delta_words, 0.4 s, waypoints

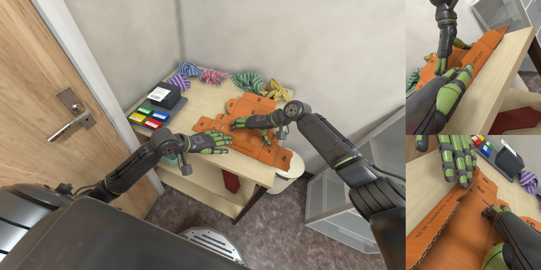R 204 539 418, -1 100 2, -88 -2 48, 96, tips 16 -37 105, 21 130 107, 4 132 107, -13 131 104, -31 125 83. L 25 529 322, 20 97 11, -86 23 -45, 29, tips 56 -104 74, 27 -143 97, 4 -154 102, -16 -143 99, -40 -123 85. Base. Camera 1335, 0 78 63, 100 0 0

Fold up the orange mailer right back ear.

R right 3 down 17 near 4 tipnear 1 ccw 1 tipright 1t492505504i500500500m503485508r500500501l500500500 L right 14 down 12 away 25 tipaway 1 tipright 2 close 1t500500499i500500500m500501500r497497498 B500500500
